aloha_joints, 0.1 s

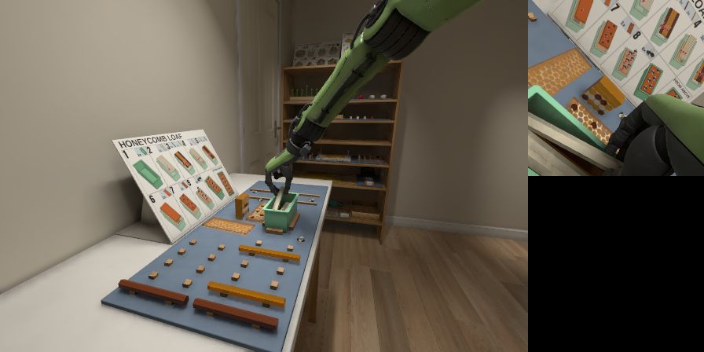R joints -63 76 45 13 106, 84 -799 93, -22 -13 -97, 73 -68 -7, 13, tips 14 33 125, 24 61 126, 6 61 125, -10 44 55. Torso joints 819. Base. Camera 422 -135 330, -38 -89 -25, -92 39 -1
[-1.107, 1.323, 0.784, 0.230, 1.854, 0.13, 0.014, 0.033, 0.125, 0.024, 0.061, 0.126, 0.006, 0.061, 0.125, -0.010, 0.044, 0.055, 0.819, 0.000, 0.000, 0.000]

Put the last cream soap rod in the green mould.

[-1.107, 1.323, 0.784, 0.232, 1.854, 0.21, 0.014, 0.029, 0.125, 0.023, 0.064, 0.126, 0.006, 0.066, 0.125, -0.010, 0.044, 0.055, 0.819, 0.000, 0.000, 0.001]
